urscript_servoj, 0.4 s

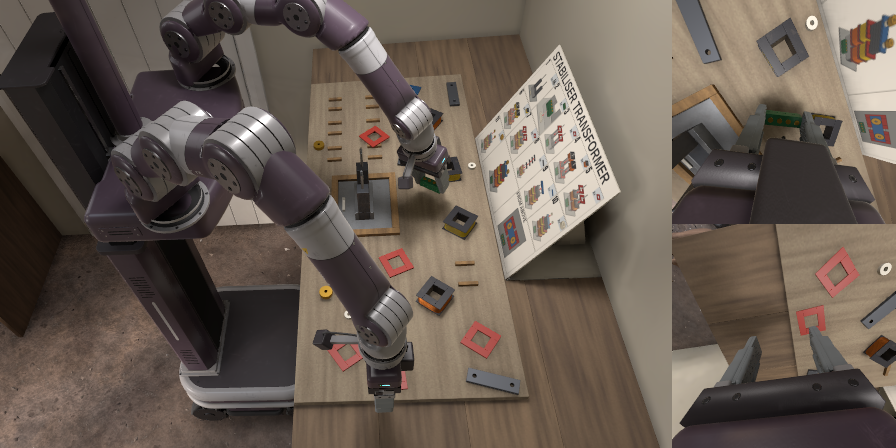R joints 38 49 6 88 -1 38 -38, 422 -472 122, -2 0 -100, -3 100 0, 68. L joints -27 56 12 75 -28 32 104, 547 4 82, 23 16 -96, 80 -59 10, 50. Torso joints 813. Base. Camera 427 -837 1007, -8 62 -78, 100 1 -9
servoj([0.6583, 0.8560, 0.1021, 1.5416, -0.0203, 0.6545, -0.6708]) # right
rq_move(71) # right
servoj([-0.4674, 0.9814, 0.2021, 1.3078, -0.4801, 0.5558, 1.8173]) # left
rq_move(120) # left
set_torso([0.813])
set_base([0.000, 0.000, 0.0000])

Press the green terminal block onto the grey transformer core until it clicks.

servoj([0.5229, 0.9302, 0.1183, 1.4885, -0.0435, 0.6352, -0.5687]) # right
servoj([-0.5179, 0.6039, 0.2802, 1.6628, -0.5503, 0.4498, 1.6950]) # left
rq_move(147) # left
set_base([0.000, 0.000, -0.0006])
